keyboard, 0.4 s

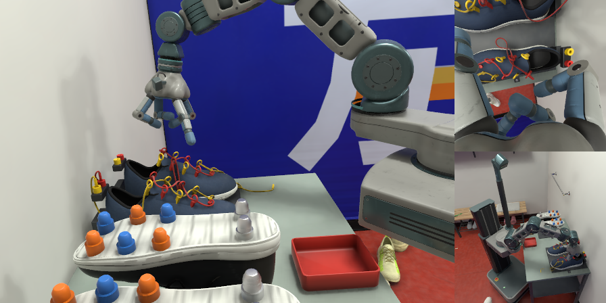R -181 258 863, -20 98 -9, -62 -5 78, 82, tips 0 -124 137, 21 0 124, 0 -23 98, -21 0 125. Base. Camera 433, -2 34 94, 100 7 0

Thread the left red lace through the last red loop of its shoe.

> a8 f26 s2 i1 q2 x1
